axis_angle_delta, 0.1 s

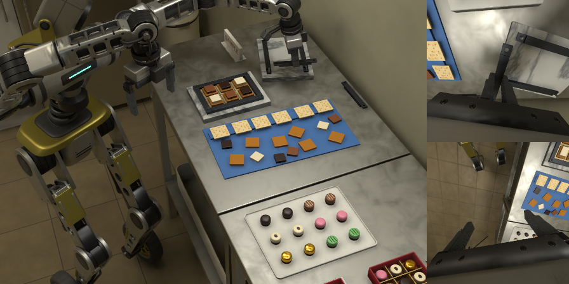R 402 22 315, 0 0 -100, 0 100 0, 110. L 372 623 80, 10 10 -99, -76 66 -1, 15. Base. Camera 1409 -709 1329, -53 49 -69, 71 71 -4

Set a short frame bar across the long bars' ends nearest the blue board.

right position: 0.0 0.0 0.0
left position: -2.7 0.3 -1.3; rotation: -0.37 0.00 -0.93 1.5; gripper: 0.0
base: 0.0 0.0 0.0
